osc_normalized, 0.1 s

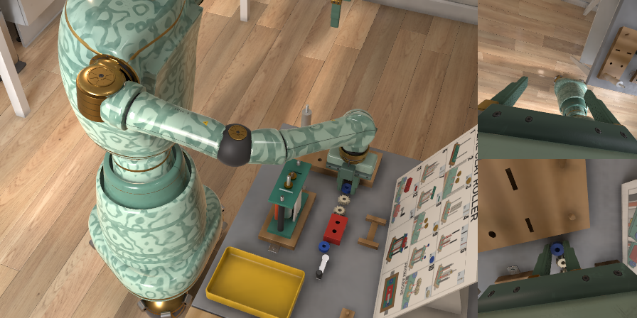R 630 -61 14, 0 -2 -100, 100 -2 0, 23. L 489 296 270, 0 0 -100, 0 -100 0, 110. Base. Camera 769 -1088 1280, -25 61 -75, 93 37 -2

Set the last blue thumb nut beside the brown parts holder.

[0.004, 0.001, -0.003, 0.000, 0.000, 0.000, 0.27, 0.000, 0.000, 0.000, 0.000, 0.000, 0.000, -1.00, 0.000, 0.000, 0.000]
